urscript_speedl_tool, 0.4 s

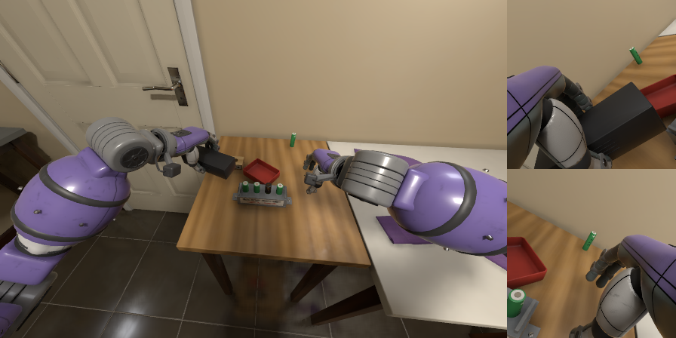R 157 349 323, -11 96 24, 14 -23 96, 61, tips 15 9 124, 24 84 125, 6 85 125, -10 41 66. L -126 313 361, 14 94 29, -43 33 -84, 51, tips 15 -12 124, 21 -78 125, 4 -78 125, -12 -80 121. Camera 450, 0 70 72, 100 0 0

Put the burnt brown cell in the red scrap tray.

speedl(in_tool([0.142, -0.010, -0.023, -0.08, -0.11, -0.44]), a=5) # right
rq_move(93) # right
set_thumb([0.000, 0.000, 0.000]) # right
set_index([0.000, 0.000, 0.000]) # right
set_middle([0.000, 0.000, 0.000]) # right
set_ring([0.000, 0.000, 0.000]) # right
speedl(in_tool([0.000, 0.000, 0.000, 0.00, 0.00, 0.00]), a=5) # left
rq_move(158) # left
set_thumb([0.000, 0.000, 0.000]) # left
set_index([0.000, 0.000, 0.000]) # left
set_middle([0.000, 0.000, 0.000]) # left
set_ring([0.000, 0.000, 0.000]) # left
